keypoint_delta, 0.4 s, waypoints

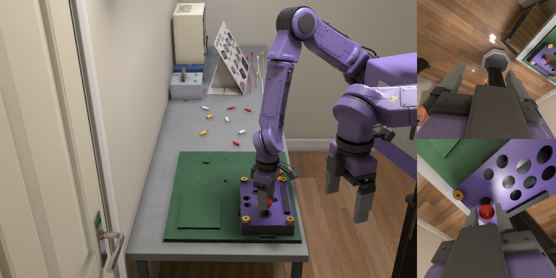R 154 874 1163, 1 100 0, 48 0 88, 41. L 266 590 780, 0 100 0, -32 0 95, 94. Base. Camera 982, -1 49 87, 100 2 0

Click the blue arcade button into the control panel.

R507465530501500498496499501 L500500500 B500500500
